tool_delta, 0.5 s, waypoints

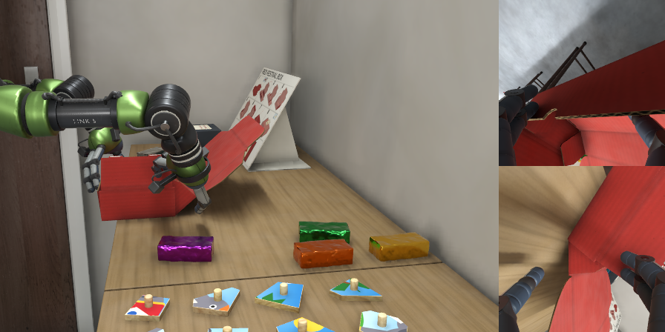R -141 319 1003, -24 62 75, -70 -65 31, 95, tips 0 -57 145, 12 55 147, -12 56 146. L -316 357 1145, 26 84 -47, 52 29 80, 107, tips 0 62 145, 12 -62 146, -12 -62 147. Base. Camera 394, 0 26 97, 100 0 0

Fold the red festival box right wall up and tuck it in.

R482508542452489478499t500500500i500499500m500500500 L508499508505502496484t500497502i500499501m500504501 B500500500
